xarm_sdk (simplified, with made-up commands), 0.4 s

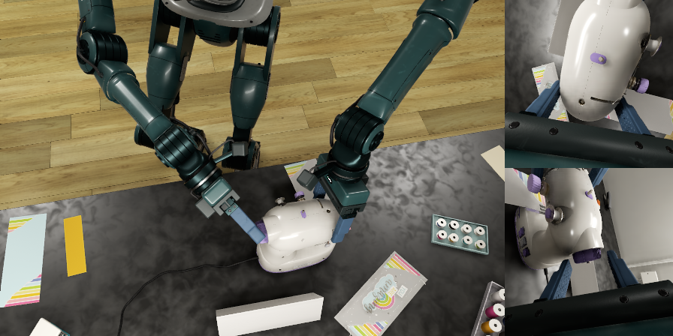R 562 283 160, 38 81 -46, 47 26 84, 57. L 492 410 147, 34 0 -94, -80 -52 -29, 80. Camera 836 327 897, -48 -10 -87, -26 96 4
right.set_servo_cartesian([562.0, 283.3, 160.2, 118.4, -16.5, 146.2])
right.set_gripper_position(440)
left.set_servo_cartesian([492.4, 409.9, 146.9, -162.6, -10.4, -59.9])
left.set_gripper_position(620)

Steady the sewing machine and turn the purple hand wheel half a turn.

right.set_servo_cartesian([561.2, 284.1, 160.4, 130.3, -21.4, 142.7])
right.set_gripper_position(131)
left.set_servo_cartesian([492.0, 410.0, 147.0, -162.6, -10.4, -60.0])
left.set_gripper_position(548)
